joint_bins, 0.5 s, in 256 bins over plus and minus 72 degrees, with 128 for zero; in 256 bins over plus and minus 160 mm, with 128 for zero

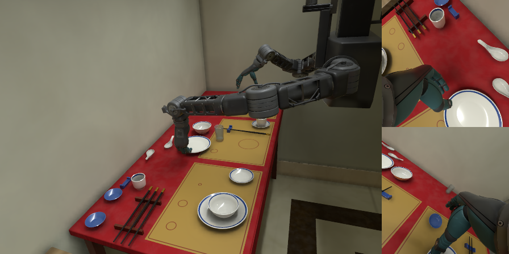R joints 36 52 -30 133 42 -97 50, 470 -222 937, 0 0 -100, 100 0 0, 96, tips 15 -12 123, 21 106 124, 4 106 125, -13 107 122. L joints 88 46 -99 61 99 -79 105, 645 346 840, 1 -67 -74, 1 -74 67, 22, tips 15 -28 124, 21 -66 125, 4 -65 125, -13 -66 122. Torso joints 255. Base. Camera 171 1278 1435, 38 -81 -44, -92 -38 -11

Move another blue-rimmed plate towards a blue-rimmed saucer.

128 128 128 128 128 128 128 255 128 128 128 128 128 128 128 128 128 128 128 128 124 124 128 123 127 131 127 39 128 125 127 128 129 128 128 129 128 128 129 129 128 128 128 128
